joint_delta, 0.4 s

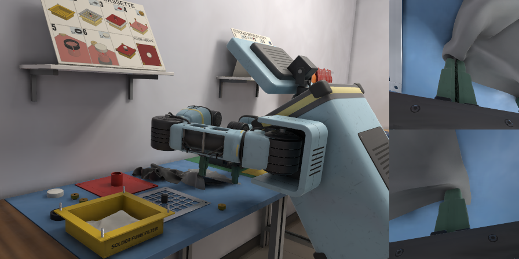R joints 120 25 -89 115 -93 91 -72, 424 -62 14, 0 -1 -100, -30 -95 1, 0. L joints 126 22 -88 102 92 -101 81, 481 80 63, 0 14 -99, 1 -99 -14, 2. Torso joints 304. Base. Camera -293 997 410, 66 -74 -15, -74 -67 4

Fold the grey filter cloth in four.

R496519497507500499456500 L524476463490514502512498 T501 B500500500
